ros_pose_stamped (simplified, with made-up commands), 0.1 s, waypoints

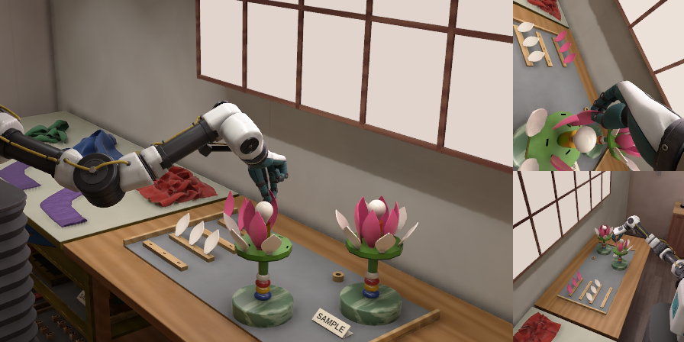R 478 -656 289, 20 -15 -97, 88 46 11, 0, tips 15 41 125, 23 54 126, 6 54 125, -10 41 61, -22 40 55. Base. Camera -709 -1746 915, 68 65 -33, 69 -72 1
pose: {position: {x: 0.4782, y: -0.6559, z: 0.2886}, orientation: {x: 0.518, y: 0.846, z: -0.010, w: 0.123}}
gripper: {position: 0.0000}
thumb: {thumb_x: 0.0152, thumb_y: 0.0407, thumb_z: 0.1250}
index: {index_x: 0.0234, index_y: 0.0541, index_z: 0.1256}
middle: {middle_x: 0.0063, middle_y: 0.0543, middle_z: 0.1255}
ring: {ring_x: -0.0096, ring_y: 0.0408, ring_z: 0.0610}
little: {little_x: -0.0216, little_y: 0.0402, little_z: 0.0550}
base: {forward: 0.0000, left: 0.0000, turn_left: 0.000}

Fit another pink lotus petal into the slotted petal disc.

pose: {position: {x: 0.4781, y: -0.6560, z: 0.2887}, orientation: {x: 0.519, y: 0.846, z: -0.012, w: 0.123}}
thumb: {thumb_x: 0.0152, thumb_y: 0.0466, thumb_z: 0.1230}
index: {index_x: 0.0228, index_y: 0.0515, index_z: 0.1246}
middle: {middle_x: 0.0061, middle_y: 0.0516, middle_z: 0.1244}
ring: {ring_x: -0.0097, ring_y: 0.0400, ring_z: 0.0619}
little: {little_x: -0.0213, little_y: 0.0402, little_z: 0.0549}
base: {forward: 0.0000, left: 0.0003, turn_left: 0.000}
